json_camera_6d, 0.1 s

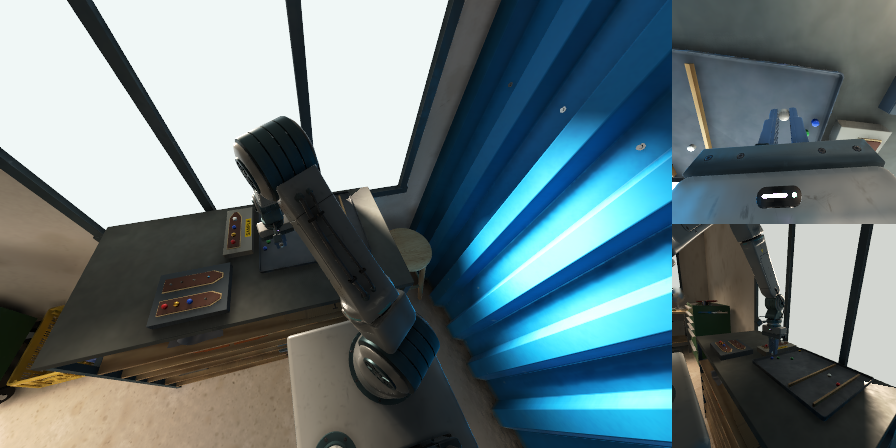R -204 73 832, 0 64 77, -90 33 -27, 15. Base. Camera 770, 0 -64 -77
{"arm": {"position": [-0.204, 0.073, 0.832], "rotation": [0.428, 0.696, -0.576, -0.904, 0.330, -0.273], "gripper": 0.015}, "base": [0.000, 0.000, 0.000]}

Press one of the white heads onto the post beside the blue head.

{"arm": {"position": [-0.246, 0.099, 0.810], "rotation": [0.427, 0.696, -0.577, -0.904, 0.328, -0.274], "gripper": 0.000}, "base": [0.000, 0.000, 0.000]}
